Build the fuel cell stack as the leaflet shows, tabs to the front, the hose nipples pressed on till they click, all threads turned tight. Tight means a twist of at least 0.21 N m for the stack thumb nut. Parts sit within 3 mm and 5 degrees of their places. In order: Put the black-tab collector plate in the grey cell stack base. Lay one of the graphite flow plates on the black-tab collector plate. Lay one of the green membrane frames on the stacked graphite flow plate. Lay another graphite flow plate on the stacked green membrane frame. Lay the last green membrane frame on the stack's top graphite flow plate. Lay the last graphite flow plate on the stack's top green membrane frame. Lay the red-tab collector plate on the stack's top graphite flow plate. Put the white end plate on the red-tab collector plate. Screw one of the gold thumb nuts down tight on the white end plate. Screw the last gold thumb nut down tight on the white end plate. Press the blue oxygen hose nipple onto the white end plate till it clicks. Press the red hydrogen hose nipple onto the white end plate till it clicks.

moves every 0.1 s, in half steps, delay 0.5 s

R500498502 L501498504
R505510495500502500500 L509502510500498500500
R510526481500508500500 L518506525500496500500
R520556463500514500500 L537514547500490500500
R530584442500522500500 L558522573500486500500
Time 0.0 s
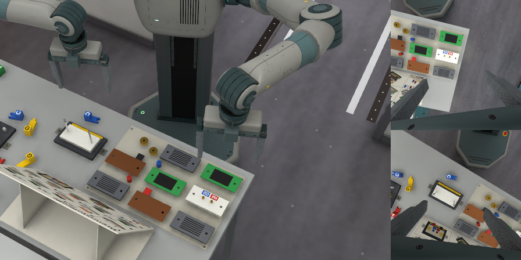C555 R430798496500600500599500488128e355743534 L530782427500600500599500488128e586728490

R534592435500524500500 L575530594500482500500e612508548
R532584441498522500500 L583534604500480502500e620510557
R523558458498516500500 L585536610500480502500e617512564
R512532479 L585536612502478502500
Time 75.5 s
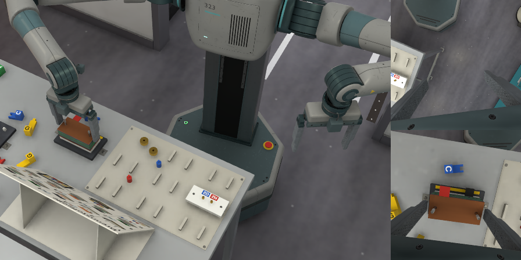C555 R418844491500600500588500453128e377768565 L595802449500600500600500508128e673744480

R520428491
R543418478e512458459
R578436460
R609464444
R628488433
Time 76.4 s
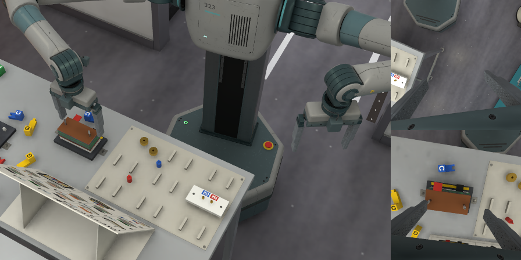C555 R425832486500600499588500453128e378762560 L595802449500600500600500508128e673744480

R637512429
R637514429e594502378
R635516430499498498500e601504384
R635516430e608504390
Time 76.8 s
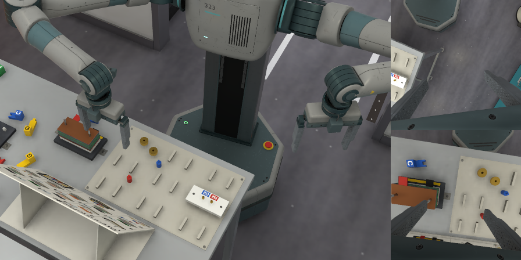C555 R446832475499600500588501453128e386759539 L595802449500600500600500508128e673744480

R635516430
R635514430
R635514430
R635514430
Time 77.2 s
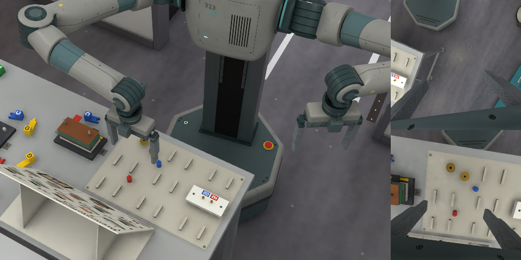C555 R468834463499600500588501453128e400758518 L595802449500600500600500508128e673744480

R634516428
R631524432
R622534436
R590544452
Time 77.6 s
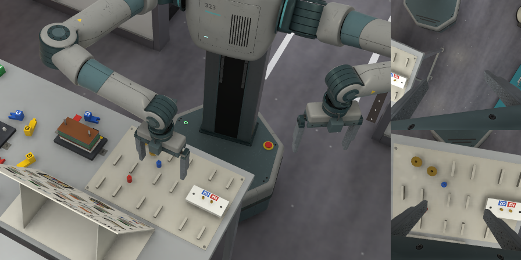C555 R489837452500600501589501454128e417759501 L595802449500600500600500508128e673744480

R555550471e565532475
R523540487
hold
R501508502
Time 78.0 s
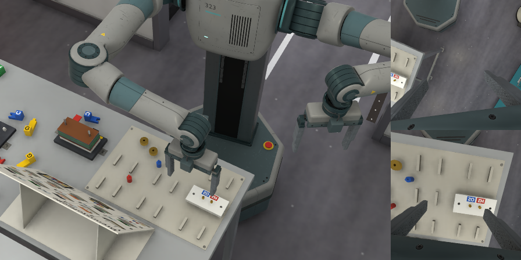C555 R510840440500600501589501454128e438762489 L595802449500600500600500508128e673744480

hold
R499500503
hold
hold
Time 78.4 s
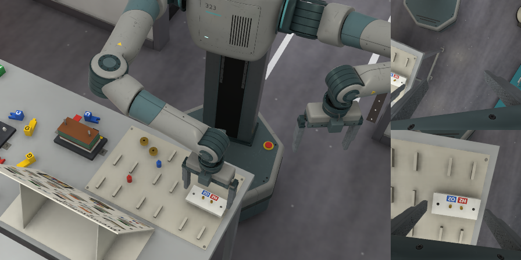C555 R520847435500600500589500454128e451767483 L595802449500600500600500508128e673744480

hold
R495498502
hold
hold
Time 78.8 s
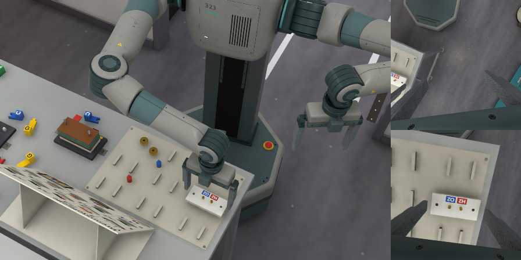C555 R520848435500600500589500454128e451767483 L595802449500600500600500508128e673744480

hold
hold
R499512503
R499528503500502500500
R499542503
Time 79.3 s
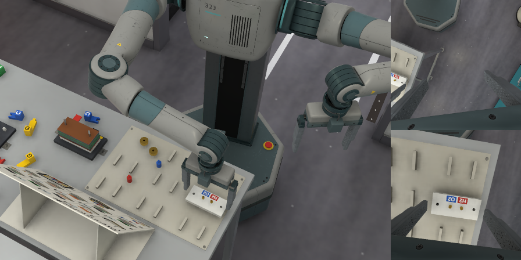C555 R520848435500600500589500454128e450767483 L595802449500600500600500508128e673744480

R498544501
R498532501
hold
hold
R499500503500500500487
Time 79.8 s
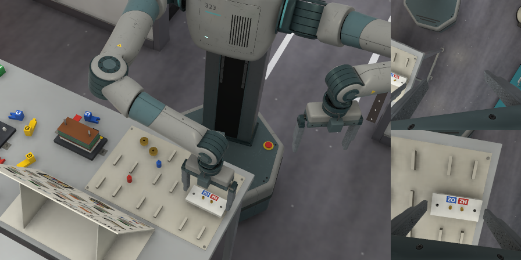C555 R520850435500600500589500454128e450768483 L595802449500600500600500508128e673744480

R499498503
hold
hold
hold
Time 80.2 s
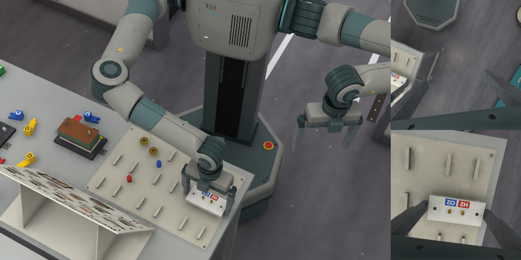C555 R520856435500600500588500453128e451772483 L595802449500600500600500508128e673744480

R499498503500500500495
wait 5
R502498504
hold
hold
R499498503
hold
hold
R499478503
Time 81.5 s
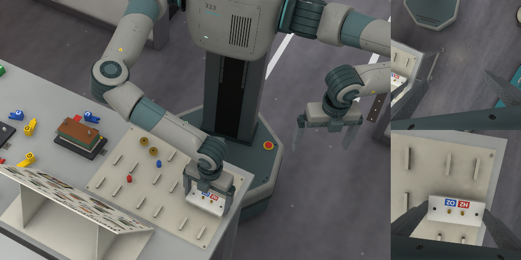C555 R520856435500600500588500453119e451772483 L595802449500600500600500508128e673744480

R495456504
R478426514
R453412528
R420422545
R391444560
R376464570
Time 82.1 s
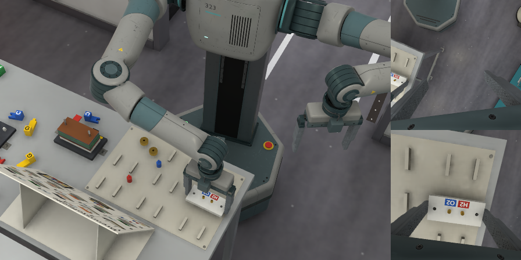C555 R520855435500600500588500453119e451772483 L595802449500600500600500508128e673744480

R369474575e374476570
R369476575
R369476575
R370476577
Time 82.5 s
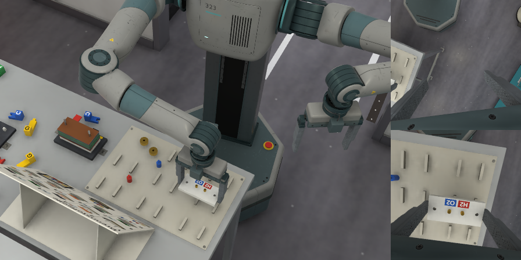C555 R510842440500600500588500453119e440763488 L595802449500600500600500508128e673744480

R367476576
R367476575
R367478575e400490609
R367478575
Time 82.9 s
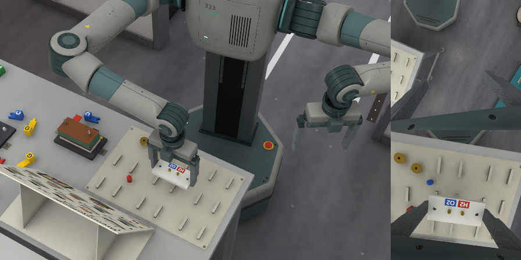C555 R492838450500600499588499453119e424761496 L595802449500600500600500508128e673744481

R367478574
R367480576
R367484576
R367490576e434510626
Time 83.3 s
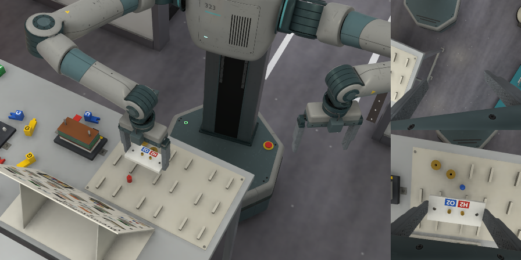C555 R471835461500600500588500453119e406759511 L595802449500600500600500508128e673744481

R368494573e440510630
R369496575e448516631
R375500572e458518625
R399510559e468522600
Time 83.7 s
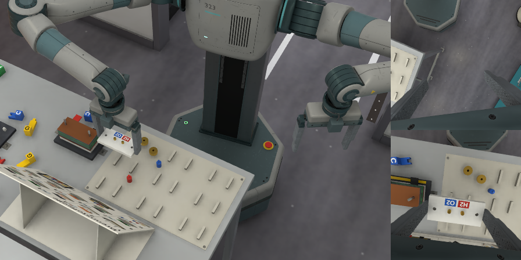C555 R450832473500600500588500453119e391758530 L595802449500600500600500508128e673744481

R429520541e481520566
R462518522e491512533
R483512510
hold
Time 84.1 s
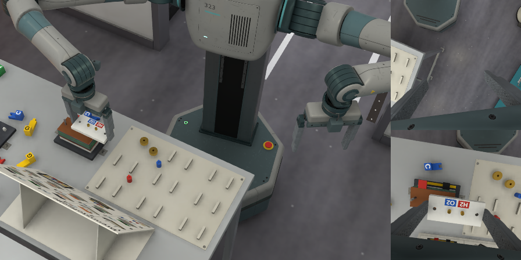C555 R429831484501600500588500453119e381760551 L595802449500600500600500508128e673744481

hold
hold
hold
hold
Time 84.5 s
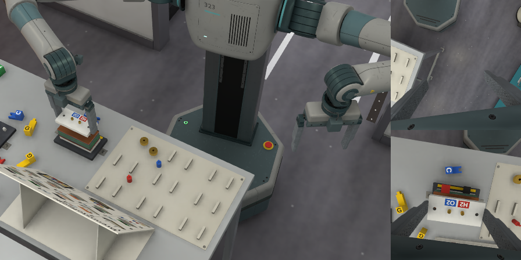C555 R418834491500600500588500453119e377763565 L594802449500600500600500508128e673744480

R503498501
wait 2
R503500501
R503504501
R503508501
R501510502
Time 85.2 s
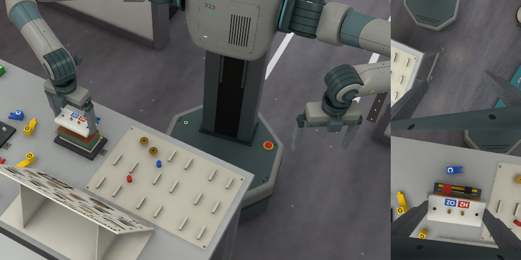C555 R418834491500600500588500453119e377763565 L595802449500600500600500508128e673744480

R501512502
R501512502
R501512502
R501512502
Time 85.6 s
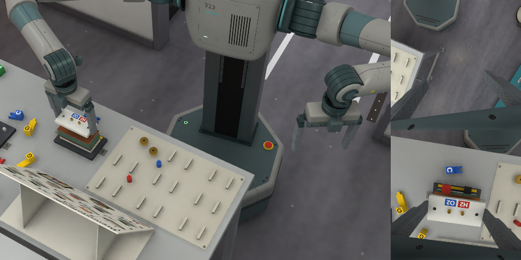C555 R418835491500600500588500453119e377763565 L595802449500600500600500508128e673744480

R501514502
R501514502
R501514502
R501512502
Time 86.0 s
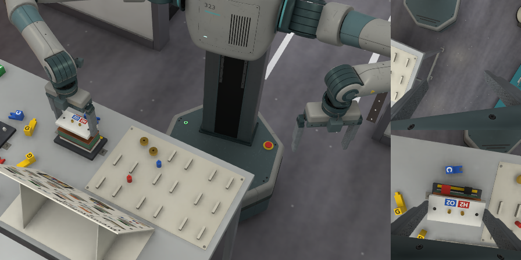C555 R418837490500600500588500453119e377764565 L595802449500600500600500508128e673744480

R501498502
hold
hold
hold
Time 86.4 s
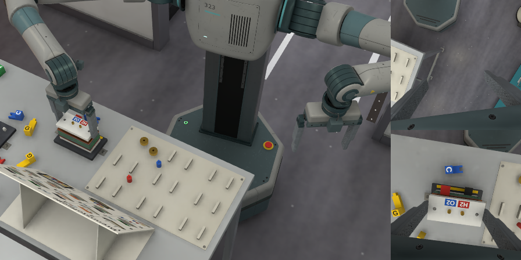C555 R418839491500600500588500453119e377765565 L595802449500600500600500508128e673744480

hold
hold
hold
hold
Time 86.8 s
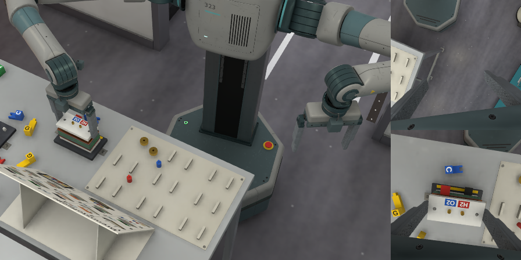C555 R418839491500600500588500453119e377766565 L595802449500600500600500508128e673744480

hold
R499500503
hold
R498500501
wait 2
R502498504
hold
R502500504
R501504502
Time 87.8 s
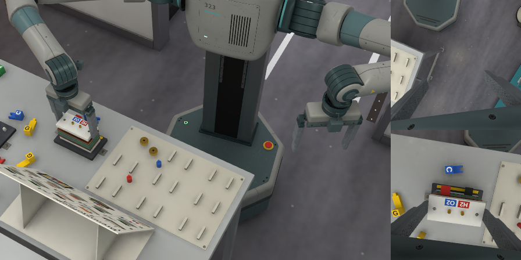C555 R418840490500600500588500453119e377766565 L595802449500600500600500508128e673744480

R500508500
R500512500
R503512501
R503510501
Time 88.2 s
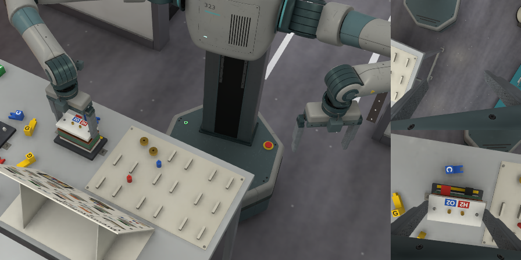C555 R418840491500600500588500453119e377766565 L595802449500600500600500508128e673744480

R502506504498500501510
R501502502
hold
hold
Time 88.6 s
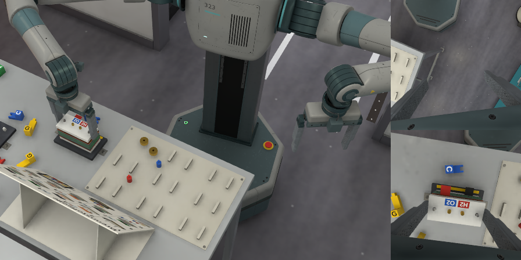C555 R418841490500600500588500453119e377766565 L595802449500600500600500508128e673744480

R501478502
R505456502
R525434502500496500500
R554426502500490500500
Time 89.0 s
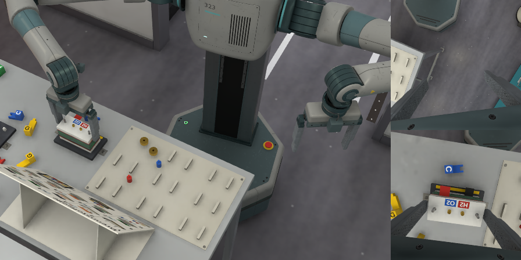C555 R418843491500600500588500453128e377767565 L595802449500600500600500508128e673744480

R592444500500482500500e516466444
R623468499502476499500e524470421
R642494499502472499500e531478403
R647510499502470499460e538490390
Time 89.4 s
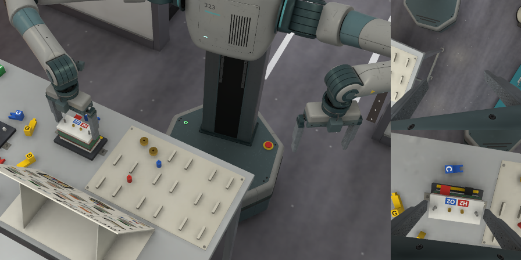C555 R418839490500600500588500453128e377766565 L595802449500600500600500508128e673744480

R647526499500470500460e543496386
R642542499499472498460
R634558501499474498460
R619568501499476498474
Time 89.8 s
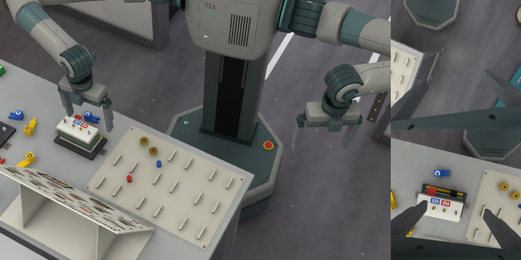C555 R432831490500600500592500462128e379761559 L595802449500600500600500508128e673744480

R589570502499482498500
R555566501
R527544501
R508524503499498498500
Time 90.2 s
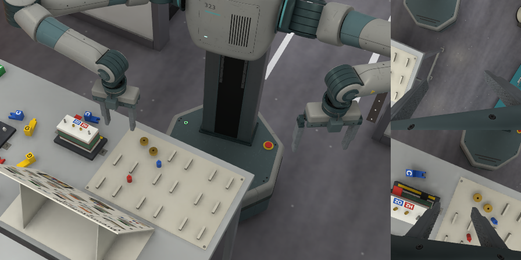C555 R455835490499600500597501477055e385760541 L595802449500600500600500508128e673744480

R502508504
hold
R501500502500500500500
hold
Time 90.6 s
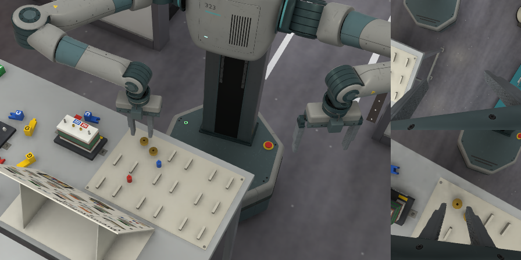C555 R469846489499600500599501486044e393766526 L595802449500600500600500508128e673744480

hold
R498512501
R496526502e503510497
R497538503
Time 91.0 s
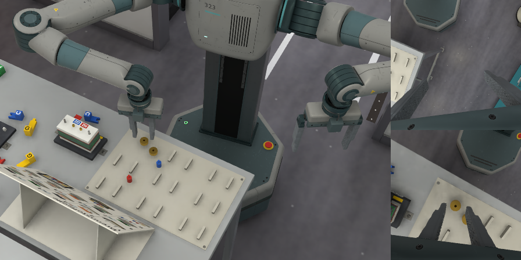C555 R469848489500600500599500487044e393768525 L595802449500600500600500508128e673744481

R497540503
R499530503
hold
hold
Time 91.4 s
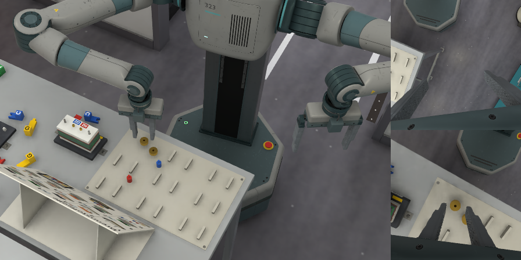C555 R470849489500600500599500487044e394768525 L595802449500600500600500508128e673744481

R499500503500500500476
R499500503
hold
hold
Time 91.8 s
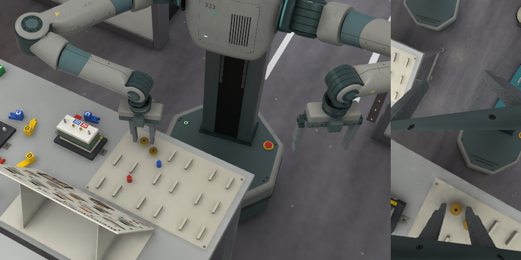C555 R469855489500600500599500487044e394771524 L595802449500600500600500508128e673744480

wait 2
R499482503
R499462503
R492428501
R479404503500498500500
R451402503500488500500
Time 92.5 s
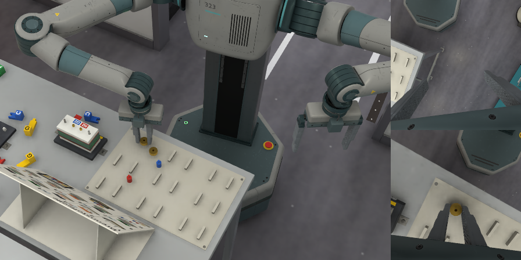C555 R469856489500600500599500487026e394772524 L595802449500600500600500508128e673744480

R423416504500476500500
R397430505500466500500e451468595
R383440505500462500500e451478601
R379448500500462500500e458486596
